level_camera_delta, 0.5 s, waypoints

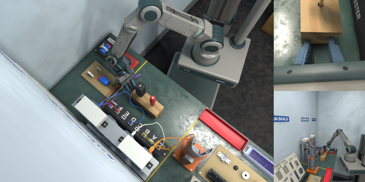R -94 1313 481, 39 70 -59, -64 -26 -72, 35. Camera 1351, -5 94 34, 100 5 0

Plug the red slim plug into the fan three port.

R536500467500500500500
